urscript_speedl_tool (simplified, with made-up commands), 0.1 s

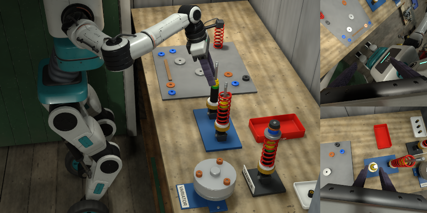R 178 937 1344, 34 94 -5, -16 0 -99, 42. L -125 657 1784, -22 91 -36, -36 -42 -83, 128. Base. Camera 1124, 0 62 78, 100 1 0

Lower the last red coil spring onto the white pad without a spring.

right: speedl(in_tool([-0.081, -0.069, -0.111, 0.06, 0.01, -0.12]), a=5)
right: rq_move(93)
left: speedl(in_tool([0.000, 0.000, 0.000, 0.00, 0.00, 0.00]), a=5)
left: rq_move(0)
set_base([0.000, 0.000, 0.00])
